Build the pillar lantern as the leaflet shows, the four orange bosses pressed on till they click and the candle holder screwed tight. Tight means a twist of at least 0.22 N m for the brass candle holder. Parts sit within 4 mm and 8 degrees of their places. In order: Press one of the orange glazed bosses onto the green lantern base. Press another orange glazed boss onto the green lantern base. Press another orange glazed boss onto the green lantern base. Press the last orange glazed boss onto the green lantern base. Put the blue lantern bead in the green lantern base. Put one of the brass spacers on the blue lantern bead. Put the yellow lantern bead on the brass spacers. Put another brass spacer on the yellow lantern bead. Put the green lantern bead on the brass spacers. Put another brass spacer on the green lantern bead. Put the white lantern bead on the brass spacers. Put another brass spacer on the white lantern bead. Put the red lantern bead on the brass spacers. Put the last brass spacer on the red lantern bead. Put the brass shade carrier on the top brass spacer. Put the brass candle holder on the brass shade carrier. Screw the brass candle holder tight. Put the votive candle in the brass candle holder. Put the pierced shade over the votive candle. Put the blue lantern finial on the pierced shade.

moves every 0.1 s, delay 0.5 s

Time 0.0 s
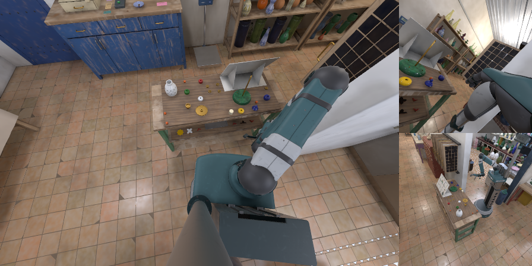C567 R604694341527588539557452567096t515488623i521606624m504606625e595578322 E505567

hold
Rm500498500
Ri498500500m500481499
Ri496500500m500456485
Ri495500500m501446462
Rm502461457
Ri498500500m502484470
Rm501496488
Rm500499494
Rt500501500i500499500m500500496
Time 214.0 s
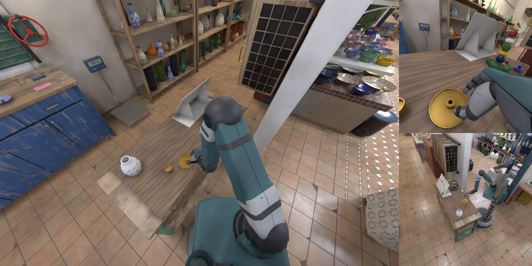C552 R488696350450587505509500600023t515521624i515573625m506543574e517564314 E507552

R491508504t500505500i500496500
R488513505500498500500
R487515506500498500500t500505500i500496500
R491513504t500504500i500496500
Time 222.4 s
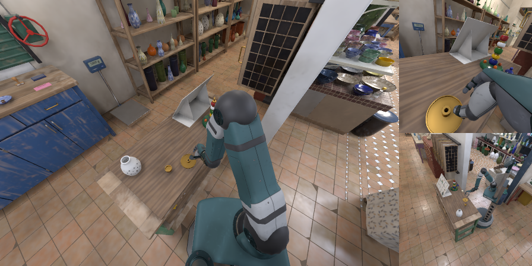C552 R492689353451587506513500599022t515521624i516573626m506543574e522558311 E507552

R496503502500499500500
R491508504500498500500
R488513505500498500500
R488515505500498500500
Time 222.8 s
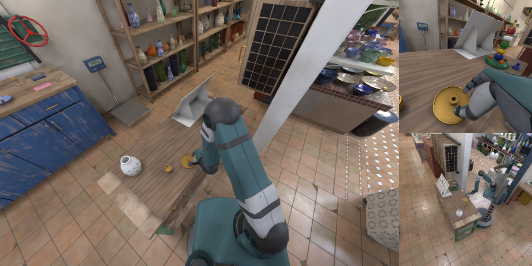C552 R490698350450586506511500599022t515521624i516573626m506543574e517566316 E507552

R491513503
R496510502500499500500
R499506501
R500502500
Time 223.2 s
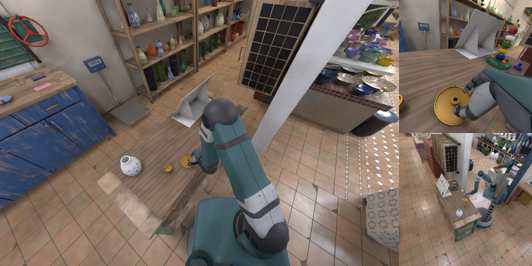C552 R487700351450586505509500600022t515521624i516573626m506543574e514569318 E507552

Rt499500500i499500499
hold
hold
R501500500
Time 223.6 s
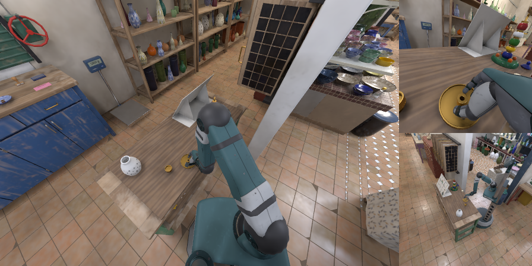C552 R484705352450587504507500600022t515521624i516573626m506543574e512573319 E507552

R501499500t499504500i500496500
hold
R501499500t500504500
Rt500504500i500496500
hold
Rt500504500i500496500
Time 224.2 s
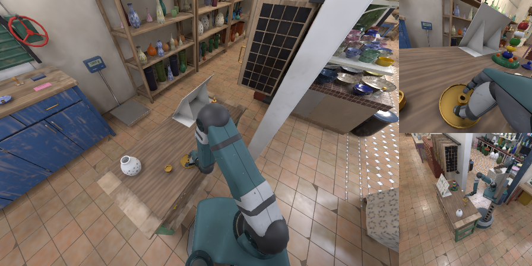C552 R484705352450587504507500600022t516521624i515573625m506543574e512573319 E507552

Rt500504500i500496500
Rt500499500i500501500
Rt501506498i501494498m500500499
Rt501513496i502487496m500500497
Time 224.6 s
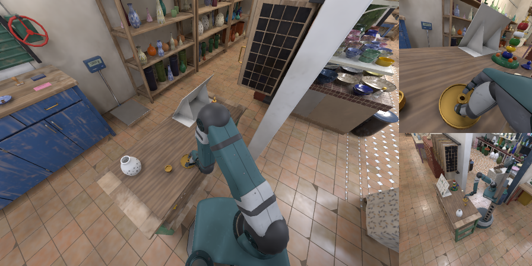C552 R484705352450587504507500600014t515527624i515568625m506543574e512573319 E507552

Rt501517495i502483495
Rm500500497
Rt501516495m500500497
Rt502514496i502487496m500500497
Rt501508498i501493498m500500497
Rt501506499i501495499m500500497
Rm500500497
Ri501494499m500500497
Rt501507498i501493498
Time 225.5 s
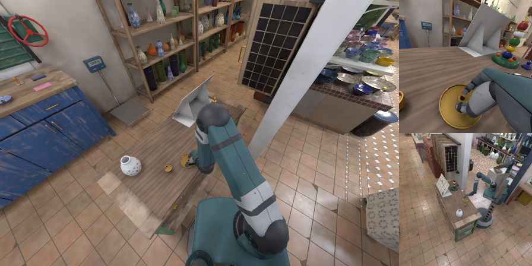C552 R484705352450587504507500600009t515530624i515565625m506543570e512573319 E507552

Rm500501498
hold
hold
R500499500
R500498500t501509498i501492498m500501499
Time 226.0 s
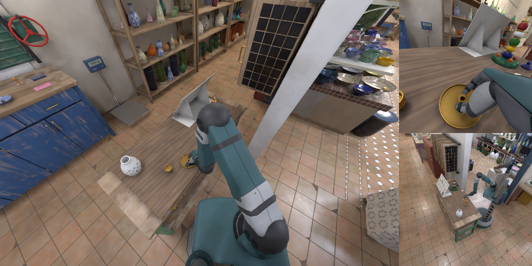C552 R484705352450587504507500600011t515529624i516565625m506544564e512573319 E507552

R500497500
R501497500
R501497500
R500496500
R500496500i500495499
R501497500
R500498500t499500500i499499500m500500501
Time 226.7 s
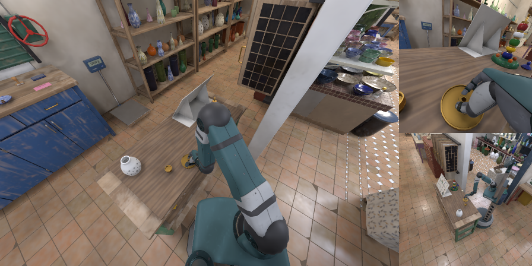C552 R484704352450587504507500600008t516532624i516563624m506545563e512572319 E507552

R500499500t499501500i500498500
Rt500503500i501497500
Rt500504499i501495499m500500501
Rt500505499i500494498m500499501
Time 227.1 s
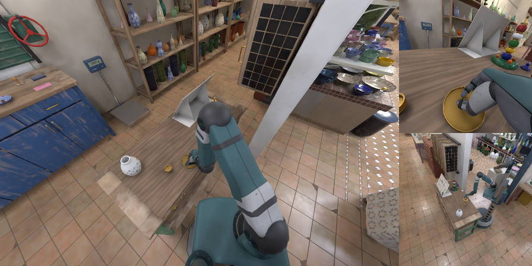C552 R484703352450587504507500600000t516537622i517558623m506545562e513571318 E507552

Rt500505498i500495498
R500499500t500503499i500497499m500500501
R500496500t500495501i500504501m500500502
R500493500500499499500t499485503i499514503m500499504
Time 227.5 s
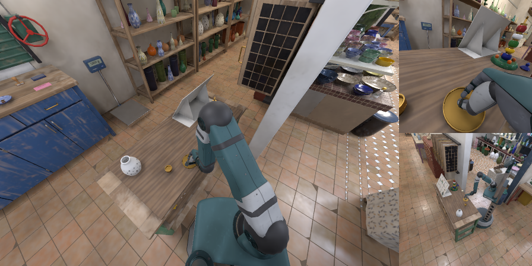C552 R484702352450587504507500600000t516539622i517556624m506545563e513570318 E507552

R501490500501495495500t499481503i498518503m500499508
R501488499502492491500t499485502
R501487500502489489500m500500505
R501488500503488488500t500497500
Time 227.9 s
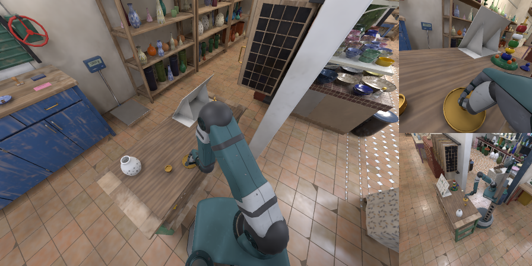C552 R484702352450587504507500600000t516540622i517554623m506544565e513570318 E507552

R501490500503488488500m500500502
R502492499502487488500
R502494499502487488500
R501495500503487489500
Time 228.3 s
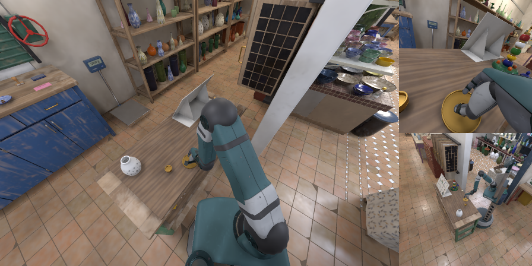C552 R484698352458591502498498600020t515523625i515571626m506543572e515565315 E507552

R500497500502486489500
R500498500502486489500
R500499500502487490500
R500499500502489491500
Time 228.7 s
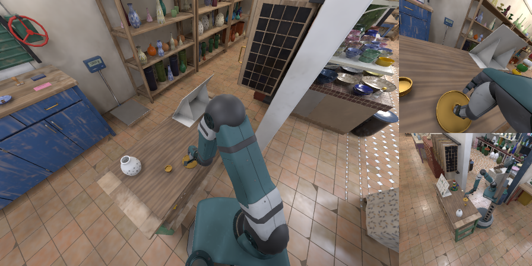C552 R486694352477597499476496597022t515521624i515572626m506543574e518558310 E507552

R500499499501492494500
R500500499500495496500
hold
hold
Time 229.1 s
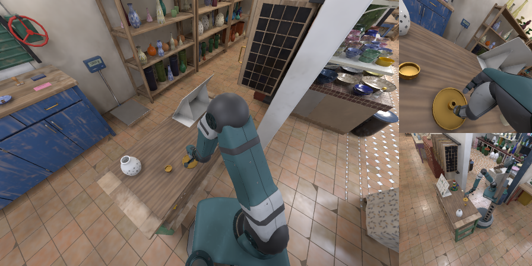C552 R487693352494600499457498590022t515521624i515572626m506543574e518556308 E507552

hold
hold
Ri500501500
Rt500495501i501507501m499501506
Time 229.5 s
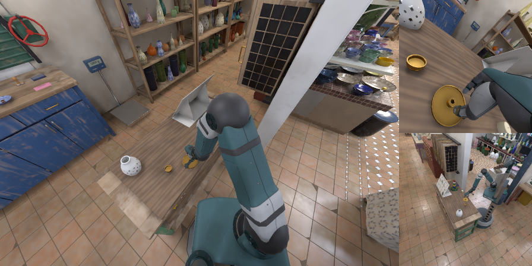C552 R487693352500600500449500586022t515521624i515572626m506543574e518556307 E507552

Rt500484502i501518501m499505524
Rt500474500i503526499m498529544
Rt500474497i505522498m498552541
Rt500482496i505515497m498548523
Rt500491498m501535506
Rm501517500
hold
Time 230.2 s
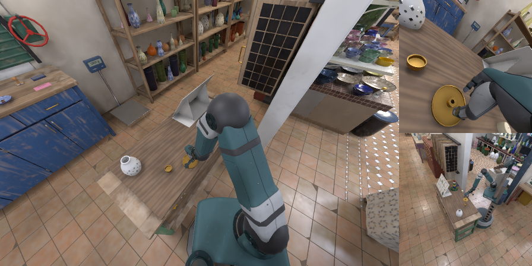C552 R487693352500600500449500586040t515510626i516586627m506545592e518556307 E507552

hold
R500501500t500508502i500487502m500492500
R499503500t500512501i500483501m500488500
R499504500t500515501i500486501m500488500
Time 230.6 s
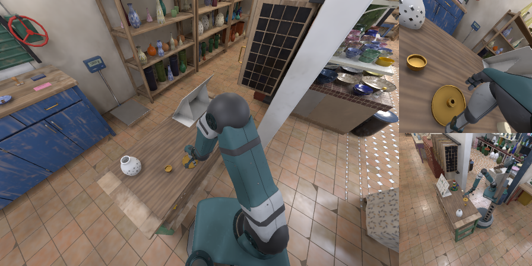C552 R487693352500600500449500586096t515488623i521605624m504601626e518556307 E507552

R499505501t500511500i500489500m500488500
R499506501t500511500i500488500m500488500
R498507500t500511500i500489500m500488500
R498507500t500511500i500490500m500488500
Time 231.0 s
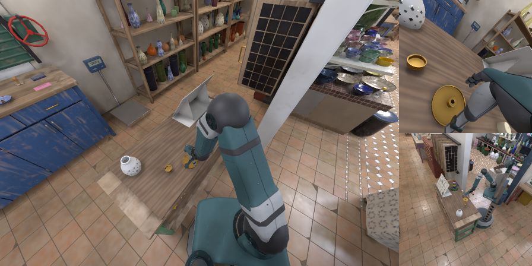C552 R487693352500600500449500586096t515489623i521602625m504604625e518556307 E507552

R499508500501499500500t500510500i500495500m500493500
R499508500t500508500i500497500m500495500
R499507500t500503500m500496500
R499507500t501500500i500498500m500499500
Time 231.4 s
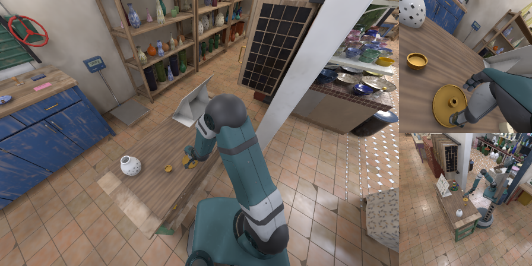C552 R487696352500600500449500586060t515508625i521581625m504585625e516558309 E507552

R499508500t501506499i500495499m500497499
R500507501t500501500i500499500m500499500
R500507500i500501500
R500506500
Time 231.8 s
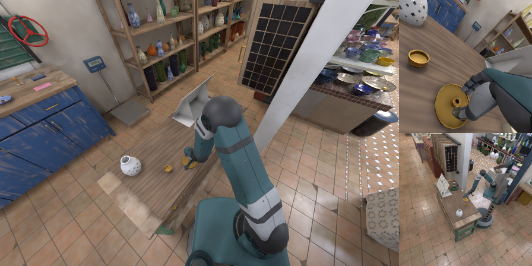C552 R486699352500600500448500586040t515520625i521574626m504575625e515561311 E507552

R500505500
R500504500
R500503500
hold
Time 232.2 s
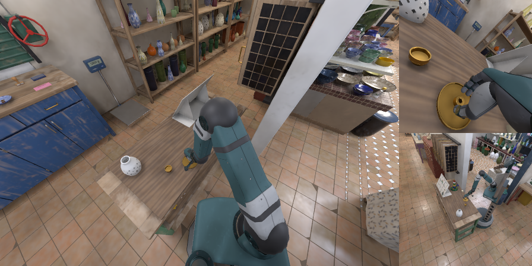C552 R486702352500600500448500586034t516522624i521570625m504572625e514563313 E507552

hold
Rt500506500i500495500m500495500
hold
Rt500506500i500495500m500495500
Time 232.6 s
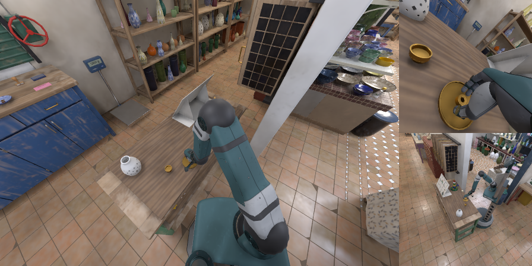C552 R486704352500600500448500586037t515521625i521572625m504573625e513565314 E507552

Rt500505500i500495500m500495500
Rt500505500i500495500m500495500
Rt500500499i500495500m500495500
R500500500t500499500i500495500m500495500
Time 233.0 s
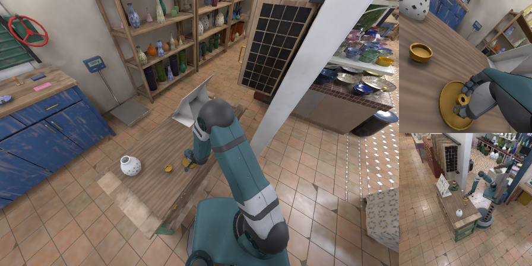C552 R486705352500600500448500586031t515524625i521570625m504570625e513566314 E507552

Rt500505499i500498499m500499499
Rt501514497i500495498m500498498
Rt502520494i499492497m500496498
Rt502520494i499490497m500494498
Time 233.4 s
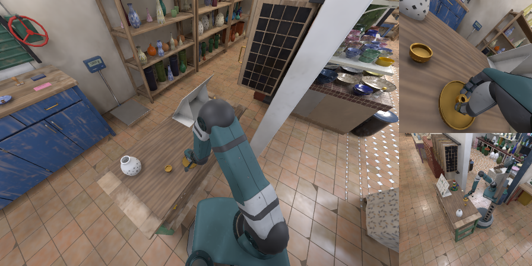C552 R486705352500600500448500586021t515528625i521564625m504564626e513566314 E507552

Ri499489496
Rt501518494
hold
hold
hold
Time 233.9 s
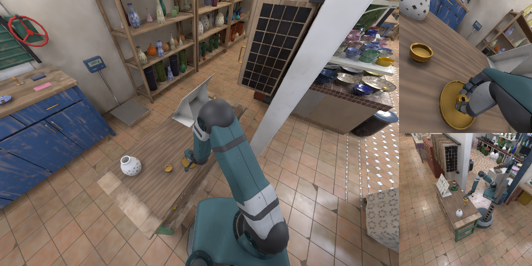C552 R486705352500600500448500586017t516531624i521562625m504563625e513566314 E507552

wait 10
R500499500
R500497500
R501494500
R501491500
R500489499t501517495m500493497
R500487500
R500488500
R500490500
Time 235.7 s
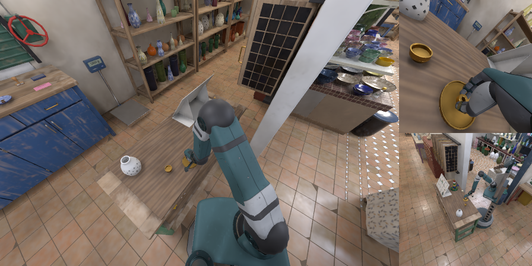C552 R486704352500600500448500586017t515531624i521562625m504563625e513565313 E507552

R500493500
R500495500
hold
hold
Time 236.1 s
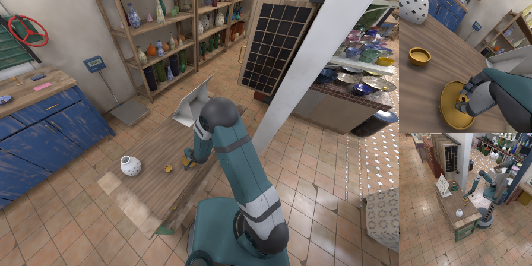C552 R486700352500600500448500586017t515531624i521562625m504563625e515562311 E507552

hold
Rt501522492i500487495m501491496
Rt501523492i500486495
Rt501524491i499485495m501490496
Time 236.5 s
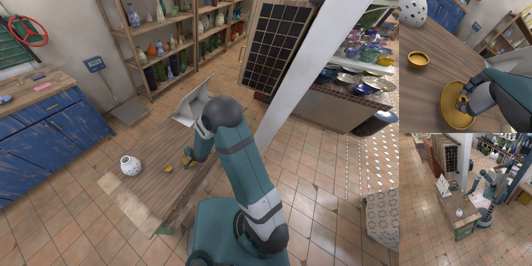C552 R486697352500600500448500586017t515531624i521562625m504563625e516560310 E507552

hold
hold
hold
hold
R502493502
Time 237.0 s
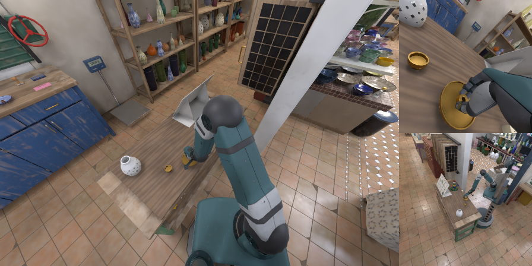C552 R486697352500600500448500586016t515531624i522561625m504563625e516560310 E507552

R504485505500502500500
R509476513500504500500
R515469522500506500500
R520466530500507500500
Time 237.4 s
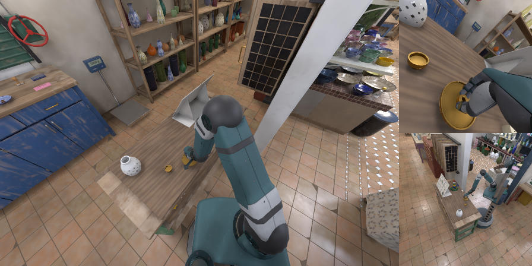C552 R486697352500600500448500586016t514531624i521561625m504563625e516560310 E507552

R523466534500508500500
R524467536500508500500
R525468537500508500500
R526469538500508500500
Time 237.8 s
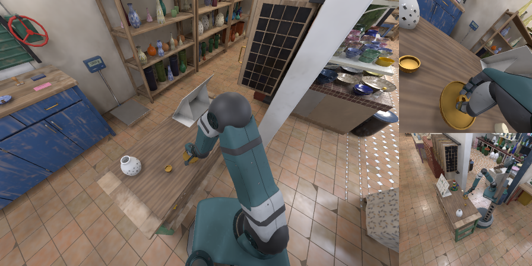C552 R488690356500600500452500588016t514531624i521561625m504563625e519556307 E507552

R526471537500508500500
R526471538500507500500t503524492
R526471538501507499500
R526471538501506500500
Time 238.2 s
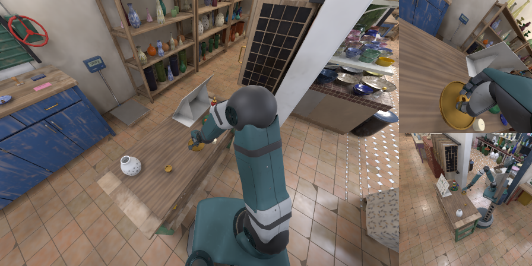C552 R499674373500600500464500593016t514531624i521561625m504563625e530548302 E507552

R526471537500506500500
R526470537500506500500
R525469537501506500500
R525469536501505500500
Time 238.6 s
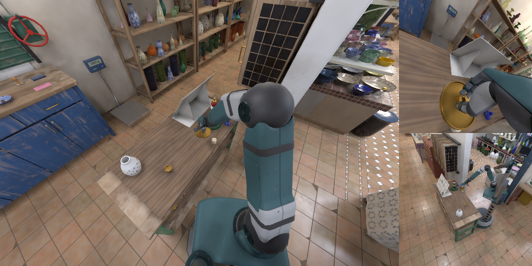C552 R508663387500600500474500596016t515531624i521561625m504563625e535547302 E507552

R525469536500505500500
R525470537500505500500
R525471538501505500500
R526475539501505500500
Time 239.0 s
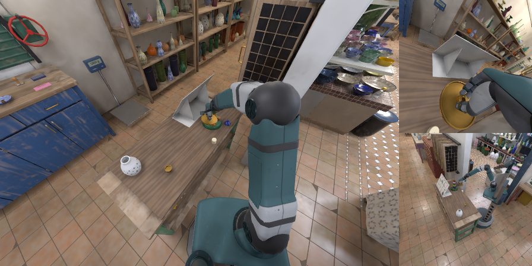C552 R519649405500600500484500599016t515531625i521561625m504563625e540548305 E507552

R527479539501505500500
R526491538501504500500
R523502534501503500500
R516510523501502500500
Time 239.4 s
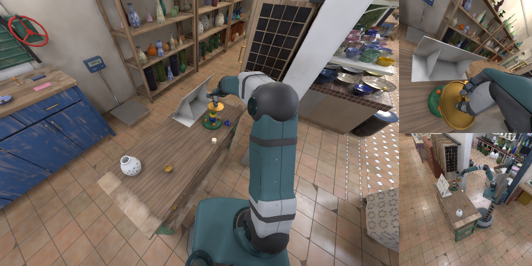C552 R529638419500600499491501600016t515531625i521561625m504563625e542551309 E507552

R508511511501501500500
R504506503
hold
hold
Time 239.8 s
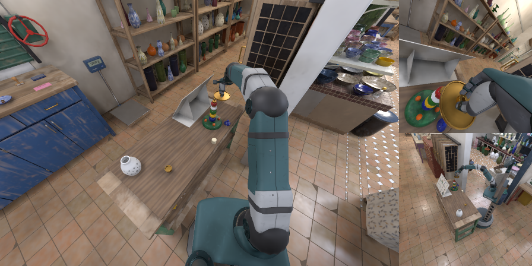C552 R539632436500600500497500600016t515531625i521561625m504563625e546560319 E507552

hold
R494499500500499500500
R487499500500498500500
R480500501500497500500
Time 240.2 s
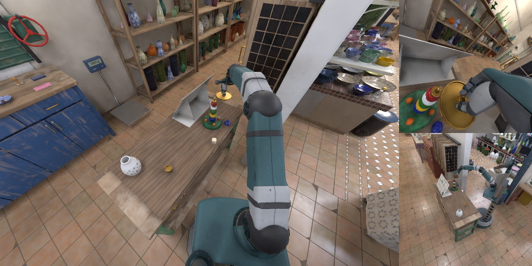C552 R543636441500600500499500600016t515531625i521561625m504563625e547567325 E507552

R476501501500496500500
R475501501500496500500t504524491m500489495
R478501501500497500500
R484502500500498500500
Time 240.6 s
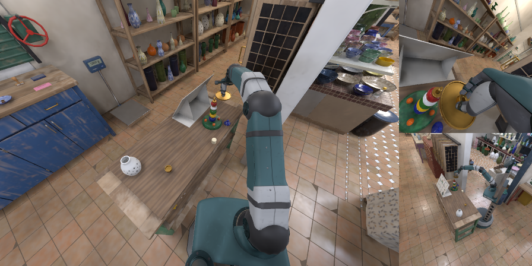C552 R541636441500600500498500600016t515531625i521561625m504563625e547567325 E507552

R491504500
R496505500
R499506499500500500500
R500509499
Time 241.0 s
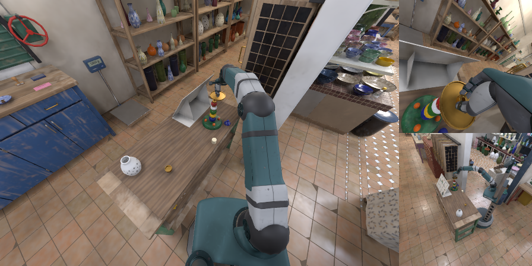C552 R531637441500600500493500600016t516531625i521561625m504563625e544568326 E507552

R500511500t500524491m501491496
R500513500
R500512499
R500509499
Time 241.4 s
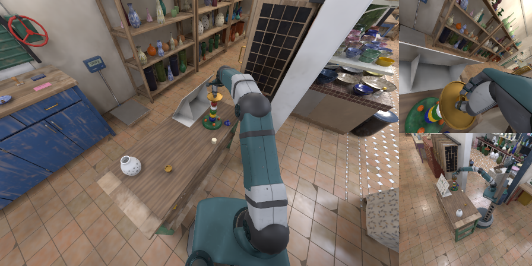C552 R528640441500600500491500600016t517531625i521561625m503562625e542570326 E507552

R500507499t501518494i500489496m501493497
Rt500506498i500496499m500497499
Rt500499500i500501500m500501500
Rt500497500i499503500m500503500
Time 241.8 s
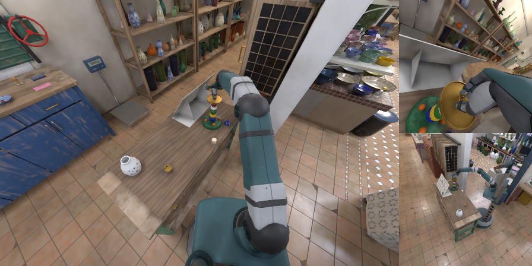C552 R528645441500600500491500600016t516531624i521561625m504562625e542571327 E507552

Rt500495500i499505500m500504500
Rt500489500i500511500m500510500
Rt500492500i500509500m500508500
Rt500496500i500505500m501504500
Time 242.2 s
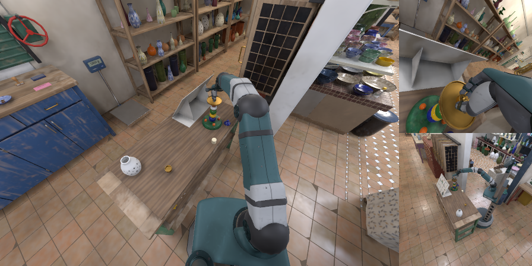C552 R528647441500600500491500600017t516530624i521562625m503563625e541572328 E507552

hold
hold
hold
hold
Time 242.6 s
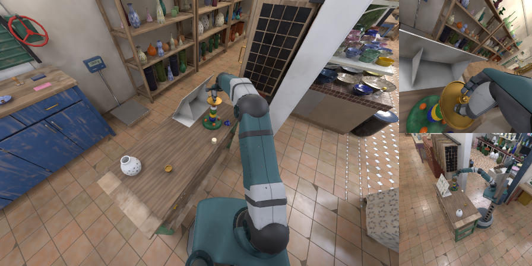C552 R528647441500600500491500600034t516522625i521571625m503571625e541572328 E507552

R500494500
R500488500
R500480500
R500475500
R500477500
R500483500
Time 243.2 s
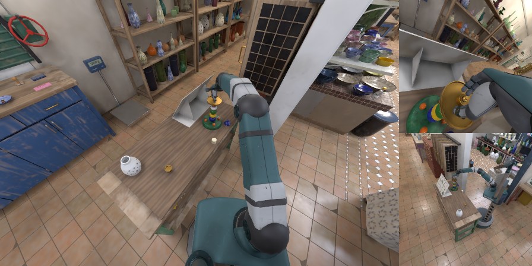C552 R528647441500600500491500600038t516520625i521573625m504573625e541572328 E507552

R500491500
hold
hold
hold
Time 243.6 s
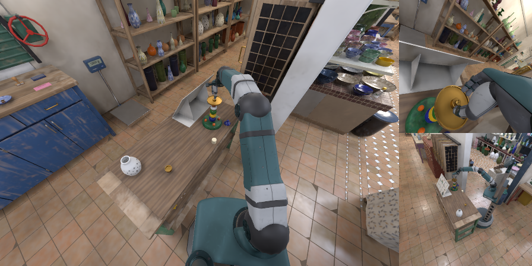C552 R528637441500600500491500600038t516520625i521573625m504573625e542569326 E507552

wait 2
Rt500497500i500504501m500496498
Rt499487502i498515502m500483487
Rt499476500i496523500m501472467
Rt500473498i495526497m502478459
Rt501480497m501490467
Rm501497486
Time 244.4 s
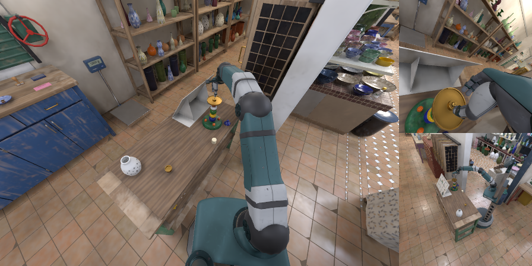C552 R528635441500600500491500600038t516520625i521573625m504573625e542569326 E507552

Rt500497499m500499494
Rm500500496
R500498500t500505501i500495501m500501497
R499493498t500516501i500489501
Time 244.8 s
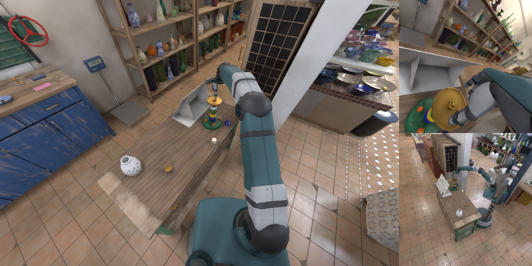C552 R528635441500600500491500600064t515494625i516602625m506544586e542569326 E507552

R496488493500499500500t500515501i500487501
R488487481500497500500t500512500i500490499
R479491470500496500500i500490500
R473500461500495500500t500506500i500495500
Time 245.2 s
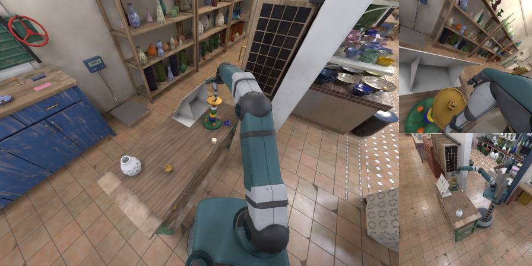C552 R528635441500600500491500600071t515488623i515605624m506543575e542569326 E507552

R471509457500494500500t500505500i500495500
R470516457499494500500t500506500i500495500m500500499
R470520459499494500500t500502500i500498500m500499500
R471524460499493500500t500508500i500492500m500500499
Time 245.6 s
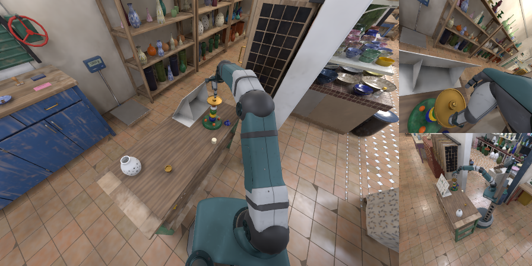C552 R524631436500600500488500599046t515505624i515589625m506544574e540561319 E507552

R471526460499493500500t500499500i500501500m500500501
R471527460499493500500t500498500i500502500
R472527460500493500500
R472528461500493500500
